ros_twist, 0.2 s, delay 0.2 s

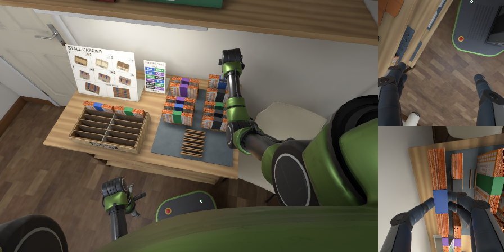R 709 -390 189, 10 -5 -99, -90 42 -11, 20, tips 0 -19 145, 12 19 146, -12 18 147. L 224 236 -14, 17 2 -99, -98 -10 -17, 126, tips 0 75 145, 12 -74 147, -12 -74 147. Base. Head -15 62. Camera 96 -18 904, 45 -12 -89, -26 -97 0

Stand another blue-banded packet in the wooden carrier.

right_twist: {linear: {x: -0.034, y: 0.198, z: 0.033}, angular: {x: 0.01, y: 0.01, z: 0.01}}
right_gripper: {position: 0.006}
right_thumb: {thumb_x: 0.000, thumb_y: 0.000, thumb_z: 0.000}
right_index: {index_x: 0.000, index_y: 0.000, index_z: 0.000}
right_middle: {middle_x: 0.000, middle_y: 0.000, middle_z: 0.000}
left_twist: {linear: {x: 0.000, y: 0.000, z: 0.000}, angular: {x: 0.00, y: 0.00, z: 0.00}}
left_gripper: {position: 0.126}
left_thumb: {thumb_x: 0.000, thumb_y: 0.000, thumb_z: 0.000}
left_index: {index_x: 0.000, index_y: 0.000, index_z: 0.000}
left_middle: {middle_x: 0.000, middle_y: 0.000, middle_z: 0.000}
cmd_vel: {linear: {x: 0.000, y: 0.000}, angular: {z: 0.00}}
head: {pan: 0.00, tilt: 0.00}
